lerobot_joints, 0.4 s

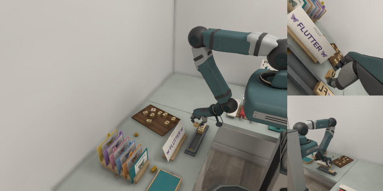R joints 10 81 137 -86 -13, 359 -46 78, 18 -17 -97, 98 1 18, 14, tips 15 26 124, 15 66 125, 7 44 64. Torso joints 868. Camera 146 840 847, 45 -71 -54, -86 -50 -6
{"j1.pos": 10.1, "j2.pos": 81.4, "j3.pos": 136.6, "j4.pos": -86.2, "j5.pos": -13.0, "grip.pos": 14, "thumb_x.pos": 15.2, "thumb_y.pos": 26.2, "thumb_z.pos": 124.4, "index_x.pos": 14.8, "index_y.pos": 66.1, "index_z.pos": 125.2, "middle_x.pos": 6.7, "middle_y.pos": 43.7, "middle_z.pos": 64.1, "t1.pos": 867.6}

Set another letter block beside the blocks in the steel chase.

{"j1.pos": 8.2, "j2.pos": 88.6, "j3.pos": 136.8, "j4.pos": -96.6, "j5.pos": -8.7, "grip.pos": 1, "thumb_x.pos": 16.2, "thumb_y.pos": 37.2, "thumb_z.pos": 122.1, "index_x.pos": 16.3, "index_y.pos": 55.6, "index_z.pos": 122.3, "middle_x.pos": 6.7, "middle_y.pos": 44.7, "middle_z.pos": 62.3, "t1.pos": 867.7}
